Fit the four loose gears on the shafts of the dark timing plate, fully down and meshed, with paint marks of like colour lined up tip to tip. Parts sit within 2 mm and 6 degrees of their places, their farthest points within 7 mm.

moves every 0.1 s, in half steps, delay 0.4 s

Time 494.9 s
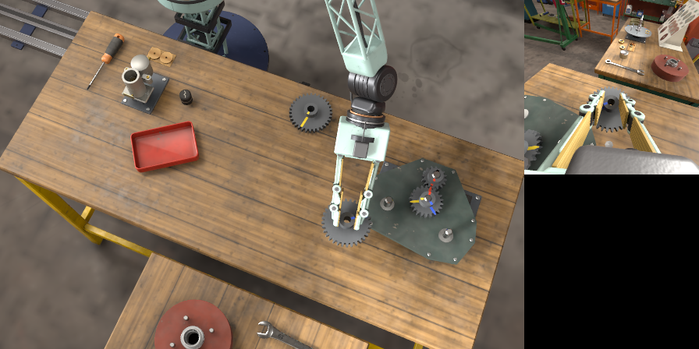C569 R542865359488562423401500516037e512716480

R541492498501466501500
R540494497499468501500
R538492495497468500500
R537494497499470499500
R532492495500472500500
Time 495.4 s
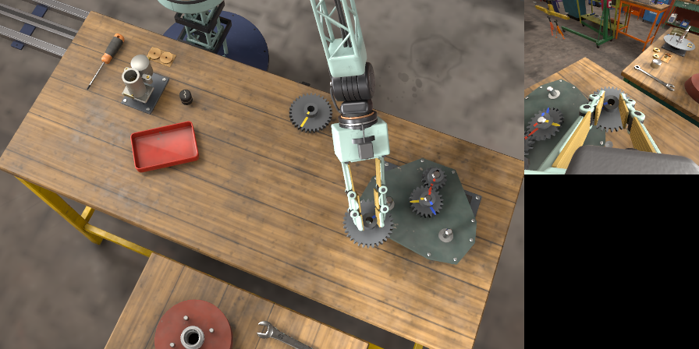C569 R555865358516562424402501481037e506713478

R532492495499472499500
R531492494497474500500
R532492492497474500500
R534490494499474499500
R531490494497474497500
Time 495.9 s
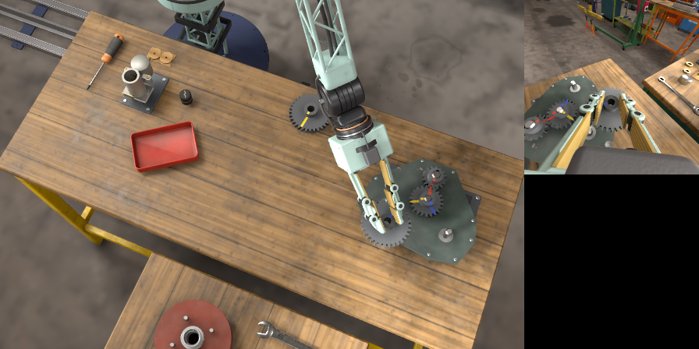C569 R566865358537563432412500453037e501714474

R531492494497474497500
R532492492497474497500
R535490492497474497500
R537488494497472497500
R538490492497472497500
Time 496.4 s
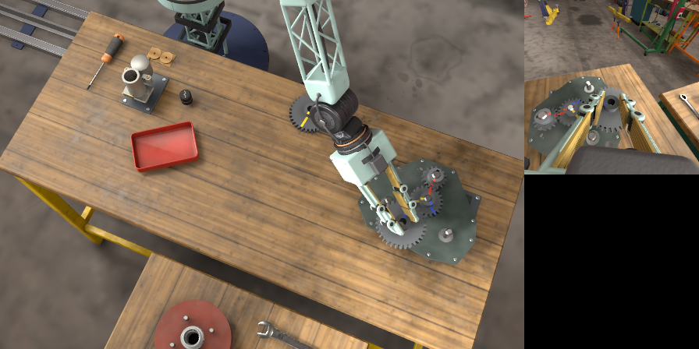C569 R575865357554564445428500430037e496719468

R541492492497470497500
R547490492496466496500
R548490491497466494500
R549490489497464494500
R551490491497464494500
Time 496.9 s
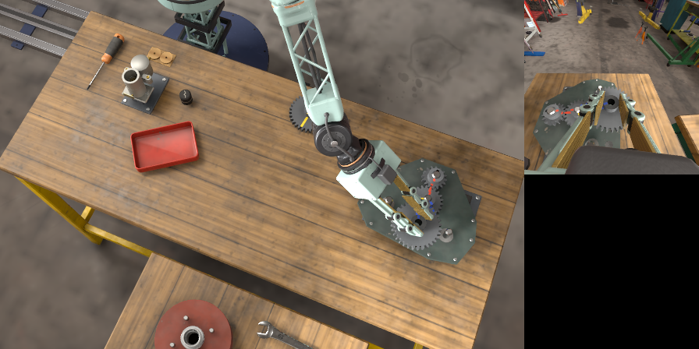C569 R584865356565564460447501415037e494725463

R549490489497468494500
R541492492496474493500
R532492495496480493500
R520492497496488493500
R510492498
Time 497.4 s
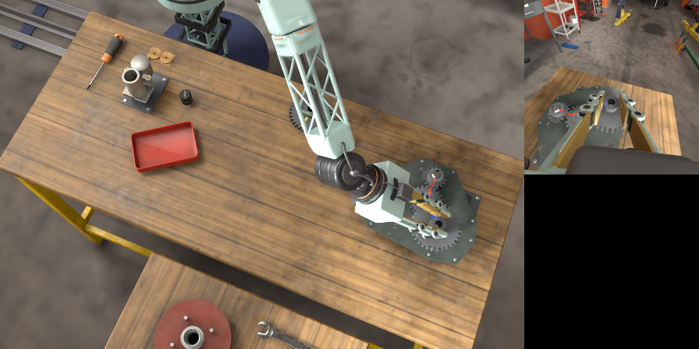C569 R598865354575565489483502401037e494746453

R501492499499500496500
hold
hold
R499492501500500500500
hold
